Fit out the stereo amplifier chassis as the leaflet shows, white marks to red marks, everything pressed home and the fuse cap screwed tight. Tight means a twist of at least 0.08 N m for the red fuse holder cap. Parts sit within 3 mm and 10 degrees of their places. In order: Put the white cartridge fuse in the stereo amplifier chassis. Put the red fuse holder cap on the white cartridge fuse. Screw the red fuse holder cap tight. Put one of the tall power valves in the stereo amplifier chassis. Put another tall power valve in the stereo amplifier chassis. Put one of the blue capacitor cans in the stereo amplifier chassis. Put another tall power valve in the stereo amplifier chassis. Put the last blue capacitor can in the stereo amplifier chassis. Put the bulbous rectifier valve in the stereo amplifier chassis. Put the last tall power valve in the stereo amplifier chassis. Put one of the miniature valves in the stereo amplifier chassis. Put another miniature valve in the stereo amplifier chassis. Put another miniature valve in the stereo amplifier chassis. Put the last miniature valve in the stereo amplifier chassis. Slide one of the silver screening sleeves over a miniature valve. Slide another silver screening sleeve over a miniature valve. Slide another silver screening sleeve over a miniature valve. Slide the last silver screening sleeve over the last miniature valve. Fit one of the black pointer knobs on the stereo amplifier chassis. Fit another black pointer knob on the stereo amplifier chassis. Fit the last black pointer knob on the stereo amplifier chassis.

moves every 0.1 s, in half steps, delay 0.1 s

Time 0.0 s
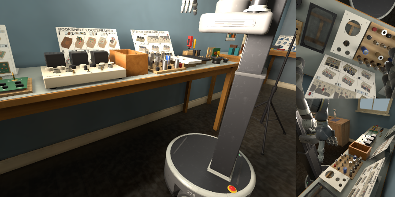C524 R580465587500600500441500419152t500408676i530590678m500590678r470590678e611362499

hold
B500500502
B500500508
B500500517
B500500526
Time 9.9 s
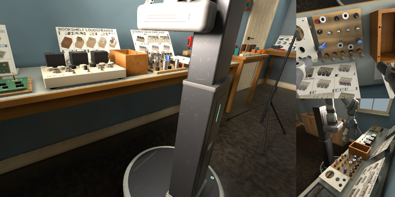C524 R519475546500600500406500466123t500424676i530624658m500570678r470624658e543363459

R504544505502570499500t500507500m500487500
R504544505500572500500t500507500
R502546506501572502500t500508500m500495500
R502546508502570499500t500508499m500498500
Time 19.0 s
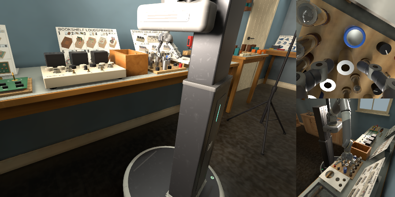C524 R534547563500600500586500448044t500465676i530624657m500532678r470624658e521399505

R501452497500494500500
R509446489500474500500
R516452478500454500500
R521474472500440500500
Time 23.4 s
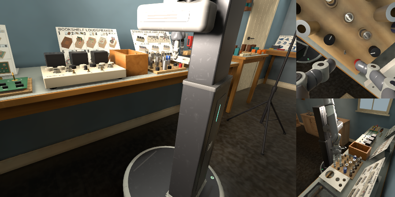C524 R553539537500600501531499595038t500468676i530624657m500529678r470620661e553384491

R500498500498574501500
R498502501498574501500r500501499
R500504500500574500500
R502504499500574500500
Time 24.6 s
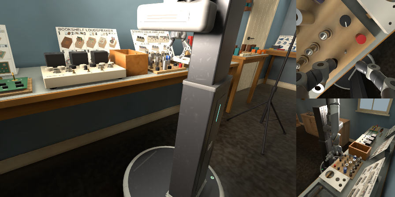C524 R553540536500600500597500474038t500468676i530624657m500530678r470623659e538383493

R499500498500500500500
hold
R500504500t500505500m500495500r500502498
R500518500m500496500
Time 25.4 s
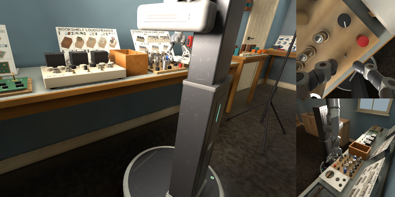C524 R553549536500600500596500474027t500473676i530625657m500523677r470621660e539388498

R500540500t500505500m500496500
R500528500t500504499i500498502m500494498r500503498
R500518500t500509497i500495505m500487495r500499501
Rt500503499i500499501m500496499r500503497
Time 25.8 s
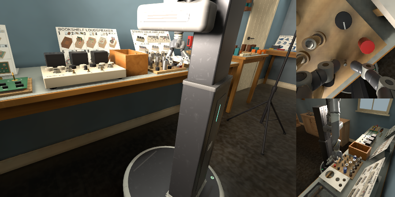C524 R553557536500600500596500474016t500478676i530625657m500518677r470622659e541395503

R500502500t500506498i500497502m500492498r500499501
Rt500500501i500502498m500502502r500502498
Rt500497502i500502498m500506503r500503497
Rm500508503
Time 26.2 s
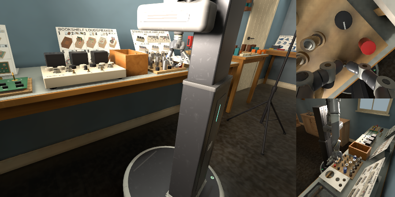C524 R553558536500600500596500474006t500483674i530622659m500512676r470622660e541396504

Rr500504497
Rt500504500m500496500r500503497
Rt500505500m500495500
Rt500505500
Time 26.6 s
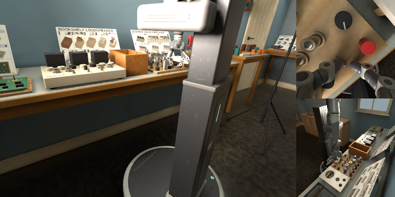C524 R553558536500600500596500474012t500481676i530624657m500517678r470624658e541396504

Rt500505500m500495500
Rt500505500m500495500
Rt500505500m500495500
Rt500502499m500496498r500499501
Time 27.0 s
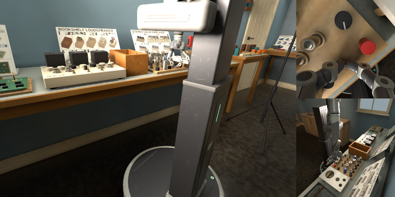C524 R553558536500600500596500474003t500486676i530624657m500512679r470625657e541396504

Rt500505497i500495504m500490495r500494505
Rt500509495i500493506m500485492r500493506
Ri500493506m500486493r500492506
Rt500510496i500492506m500486494r500492506
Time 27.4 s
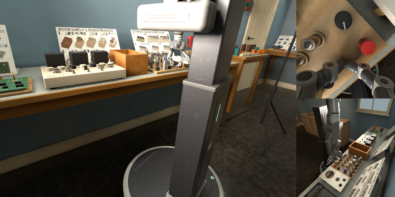C524 R553558536500600500596500474001t500487675i530620661m500511678r470620661e541396504

Ri500492506r500492506
Ri500492506r500492505
Ri500492505r500492505
Rt500509497i500492505r500492505
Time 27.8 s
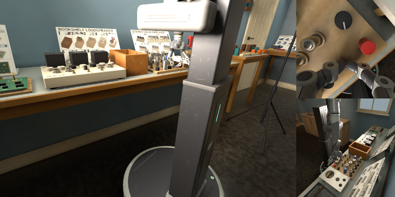C524 R553558536500600500596500474001t500487675i530612667m500511678r470611667e541396504

Ri500492505r500492505
R500498500i500492504r500492505
R500494500t500509496i500494503m500485494r500491504
R500486500
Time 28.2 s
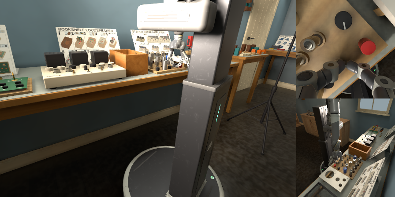C524 R553557536500600500596500474001t500487676i530601674m500511678r470601674e541396504

R500468500i500496502r500495502
R500446500
R500420500
R496406493
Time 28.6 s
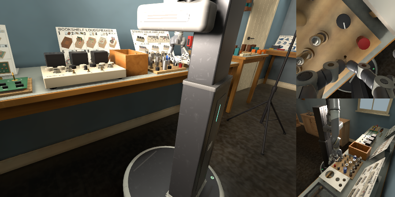C524 R553548537500600501596500474001t500487676i530597676m500512678r470595676e539390500

R482408476498496501500
R463426455498492501500e477440428
R445460434498488501500e478454438
R434488420497486499500e474468452
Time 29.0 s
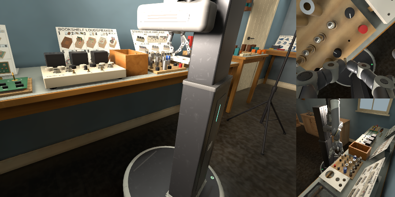C524 R547530530500600501597501478001t500488676i530596676m500512678r470595676e534376484

R431500415497484499500e472474459
R431500415500484500500
R430500413500486500500
R431500417498486501500
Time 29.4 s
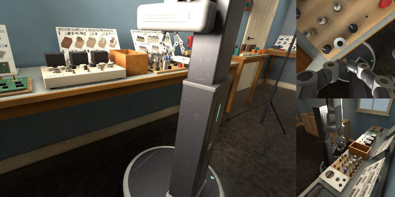C524 R534530513500600501599500488001t500488676i530596676m500512678r470595676e529370474

R453502444496488501500
R481502479
R497500499
hold
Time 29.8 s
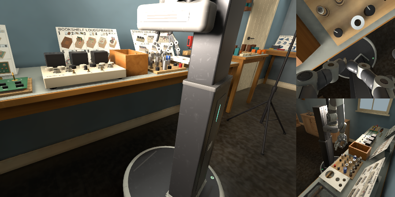C524 R524530501500600500600500496001t500488676i530596676m500512678r470595676e524368468

hold
R490478509
R479454519
R458438520500498500500
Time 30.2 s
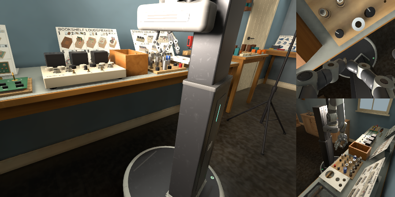C524 R523527503500600499600500496001t500488676i530596676m500512678r470595676e524367467

R440436515500494500500
R420456500500490500500
R407480484500488500500
R400494471500486500500
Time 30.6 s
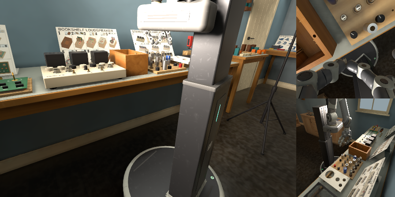C524 R508515504500600500600500501001t500488676i530596676m500512678r470595676e522362454

R401500467498484501500
R402502464499484503500
R404502464501484502500
R403502460501484502500
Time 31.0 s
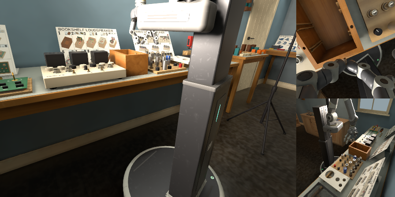C524 R487515496500600500599500512001t500488675i530596676m500512678r470595676e515363451

R402502458499484503500
R404502457499486503500
R408504456500486500500
R409504453500484500500e462512500
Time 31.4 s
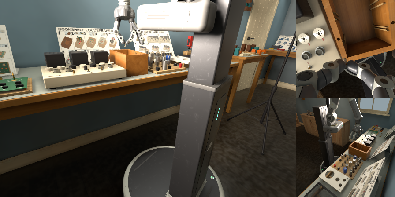C524 R466516486500600500597500524001t500488675i530596676m500512678r470595676e507364450

R407504452501484502500e463512501
R409504452499486503500e459514496
R410504447499484503500e455516491
R411506445501484502500e455518489
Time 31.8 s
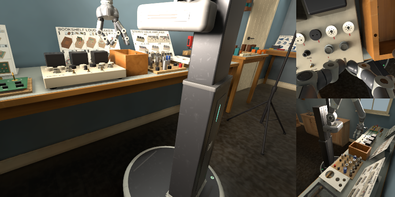C524 R445517475501600500594500535001t500488675i530596676m500512678r470595676e498367449

R413506446501486502500
R413510446501486502500
R418518447501486502500
R436546458498490501500
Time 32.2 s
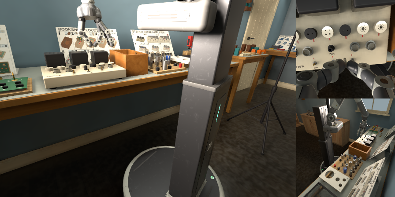C524 R426519463500600500589499545001t500488675i530596676m500512678r470595676e487372446

R457570472498492501500
R479570488
R497554497
R503530501
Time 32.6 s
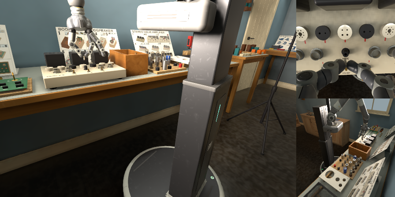C524 R418532457501600500587499550001t500488675i530596676m500512678r470595676e473381446

R503510501501500502500
hold
hold
R500504500504500492500
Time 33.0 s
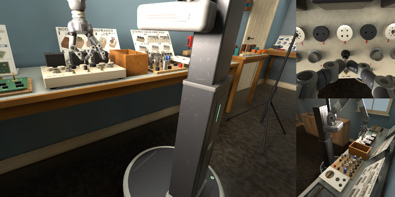C524 R418535457500600500587500550001t500488675i530596676m500512678r470595676e471383446

R497508499507500483500
R497512497506500486500
R497512499e488512502
R501510502500500500500e496508508
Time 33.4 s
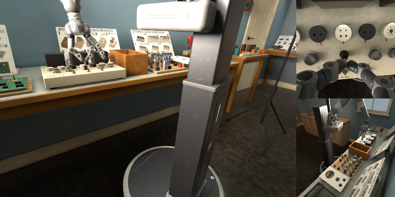C524 R418537457509600504586491549001t500488675i530596676m500512678r470595676e467386443

R501506502e497504503
R499508498
R499508498
hold
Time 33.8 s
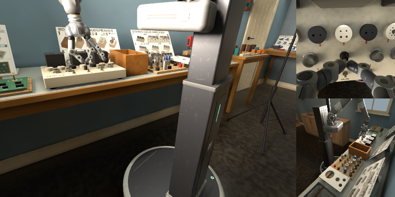C524 R418539457508600503586491549001t500488675i530596676m500512678r470595676e466387444

hold
R502500499
hold
hold
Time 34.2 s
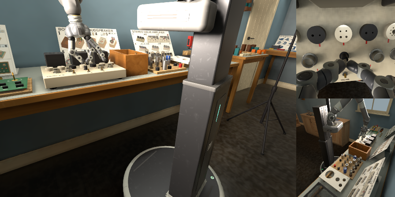C524 R418539457508600503586491549001t500488675i530596676m500512678r470595676e465388444

R500506500
R500512500
R500514500
R500512500
